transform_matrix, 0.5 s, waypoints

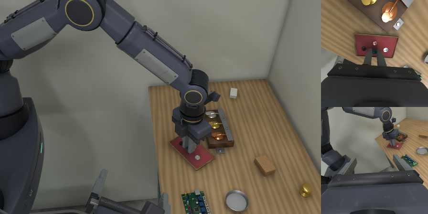R 423 -194 240, 13 93 -34, 89 -26 -38, 110. L 585 68 28, 0 0 -100, 50 -87 0, 14. Camera 437 -515 744, 8 72 -68, 99 -11 0
right matrix: 0.441 0.888 0.130 0.423 0.250 -0.260 0.933 -0.194 0.862 -0.379 -0.337 0.240; gripper: 0.110
left matrix: 0.865 0.501 0.002 0.585 0.501 -0.865 0.004 0.068 0.003 -0.002 -1.000 0.028; gripper: 0.014

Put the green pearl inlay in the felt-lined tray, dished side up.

right matrix: 0.440 0.888 0.130 0.423 0.251 -0.260 0.932 -0.194 0.862 -0.378 -0.337 0.240
left matrix: 0.865 0.501 0.002 0.585 0.501 -0.865 0.004 0.068 0.003 -0.002 -1.000 0.018; gripper: 0.009
